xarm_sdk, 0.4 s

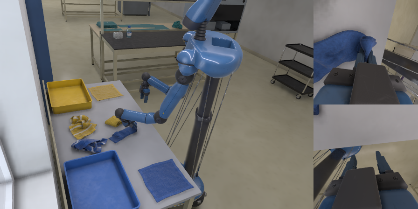R 395 -204 973, 0 0 -100, 66 -75 0, 59. L 401 65 869, -44 -44 -79, -71 -37 60, 13. Base. Camera 77 1511 2045, 10 -84 -54, -98 -18 11
right.set_servo_cartesian([394.8, -203.8, 973.1, -180.0, 0.1, 41.3])
right.set_gripper_position(538)
left.set_servo_cartesian([401.1, 65.3, 869.1, 142.6, -8.5, -56.1])
left.set_gripper_position(122)
base.move(0.0, 0.0, 0.0)

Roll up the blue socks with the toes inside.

right.set_servo_cartesian([394.8, -203.7, 973.1, -179.9, 0.1, 41.3])
left.set_servo_cartesian([404.1, 68.2, 870.1, 128.4, -6.9, -49.2])
left.set_gripper_position(106)
